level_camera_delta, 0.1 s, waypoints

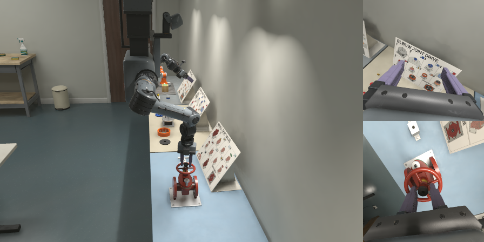R 50 826 1251, 0 100 0, 99 1 -12, 34. L 82 647 2260, 69 64 34, 45 0 -89, 94. Base. Camera 1856, 1 42 91, 100 -3 0

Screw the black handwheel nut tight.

R500500500500490500500 L500501500500499500500 B500500500
